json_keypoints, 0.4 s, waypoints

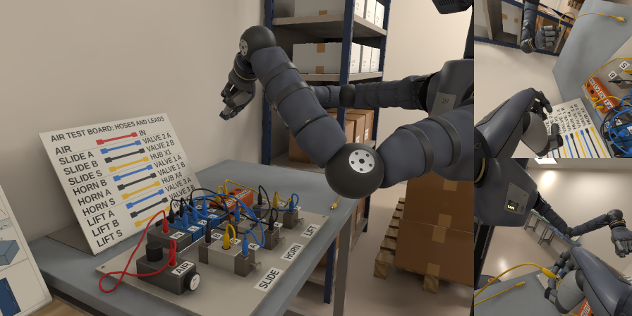R 443 -158 1035, -35 34 -87, -25 86 44, 0, tips 19 35 107, 19 55 107, 6 45 62, -10 43 56, -22 42 51. L 638 101 1125, 60 -6 -80, 13 99 3, 13, tips 18 -28 107, 17 -67 107, 6 -44 74, -10 -40 66, -21 -39 60. Base. Camera 449 938 1251, 18 -95 -25, -98 -19 0
{"right": {"points": [485.2, -199.7, 1139.4, 445.8, -167.1, 1030.4, 440.7, -149.6, 1039.4], "thumb": [18.6, 34.6, 106.6], "index": [18.9, 54.9, 107.3], "middle": [6.4, 45.0, 62.4], "ring": [-10.1, 43.2, 55.8], "little": [-21.9, 41.6, 51.2]}, "left": {"points": [566.0, 108.2, 1221.0, 640.1, 117.6, 1125.7, 635.9, 85.2, 1124.9], "thumb": [17.5, -27.7, 106.7], "index": [17.4, -67.2, 107.3], "middle": [5.8, -43.7, 74.1], "ring": [-9.8, -40.2, 66.0], "little": [-21.3, -38.7, 59.7]}, "base": [0.0, 0.0, 0.000]}

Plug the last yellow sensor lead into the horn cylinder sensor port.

{"right": {"points": [516.3, -229.6, 1160.0, 468.1, -169.7, 1067.3, 471.6, -153.4, 1078.2], "thumb": [20.6, 53.6, 96.6], "index": [23.7, 35.3, 90.3], "ring": [-10.2, 43.5, 55.5], "little": [-21.3, 40.9, 51.3]}, "left": {"points": [536.0, 94.0, 1224.9, 621.1, 75.9, 1140.7, 604.7, 48.0, 1136.4], "thumb": [17.5, -28.3, 106.7], "index": [17.3, -67.2, 107.3], "middle": [5.7, -43.5, 74.7], "ring": [-9.8, -40.1, 65.9], "little": [-21.1, -38.7, 59.8]}}
